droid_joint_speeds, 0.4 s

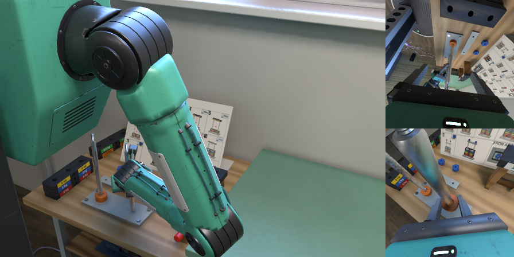R joints 8 21 -67 97 -12 -41 -139, 398 50 115, 55 46 -70, 64 -77 -1, 40. L joints -13 37 4 109 77 -89 99, 389 318 255, 0 -64 -77, 100 -1 0, 110. Torso joints 913. Base. Camera -443 -647 920, 77 42 -48, 48 -88 -1

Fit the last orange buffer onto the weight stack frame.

[-0.05, -0.13, 0.03, -0.45, -0.19, 0.35, 0.12, 0.73, 0.00, 0.00, 0.00, 0.00, 0.00, 0.00, 0.00, 0.00, 0.001, 0.000, 0.000, 0.000]
